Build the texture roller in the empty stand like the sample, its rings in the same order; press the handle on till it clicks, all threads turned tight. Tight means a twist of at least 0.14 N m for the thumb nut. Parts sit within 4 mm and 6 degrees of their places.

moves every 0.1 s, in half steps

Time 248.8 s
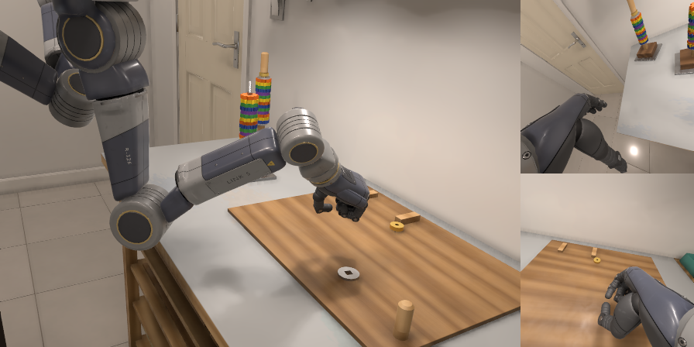C522 R539599454491591540598500521001t518533606i519555608m506544574r490540566l479539560e453594431 L396565567500600500459500409096t515512623i521394624m504394625r487393622l472396602e408558488

Rt500504500
Rt500504500
Rt500504500
R501496498t500497500i499509500
R514488499498502499500t500488500i498517500
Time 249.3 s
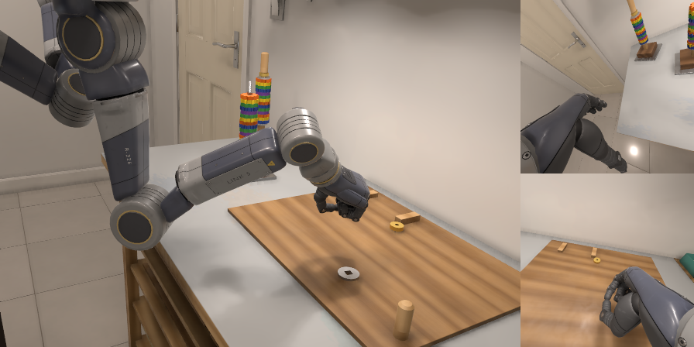C522 R539598454491591540598500521000t518538607i519554608m506544574r490540566l479539560e453593431 L396565567500600500459500409096t515512623i521394624m504394625r487393622l472396602e408558488

R532480501498506499500t499480501i497523500
R550472502498508499500t497483502i497519500
R560464501497510498500t498488502
R558464500496510500500t499495500i499504500
R551470500496508500500
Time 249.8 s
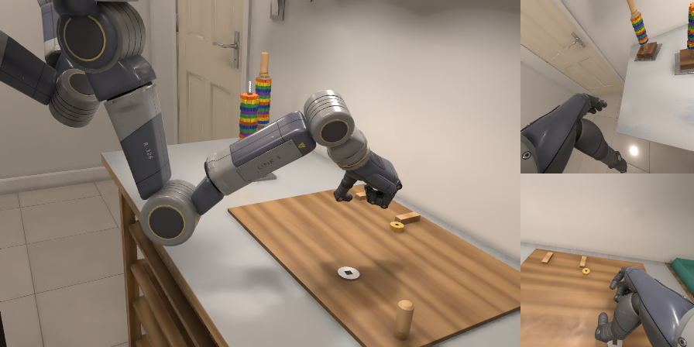C522 R553591454494593538599500514031t515515609i516579608m506544574r490540566l479539560e467589429 L396565567500600500459500409096t515512623i521394624m504394625r487393622l472396602e408558488

R539476500497506498500
R528480500
R516486500498502499500
R509492501
R503494499501502498500
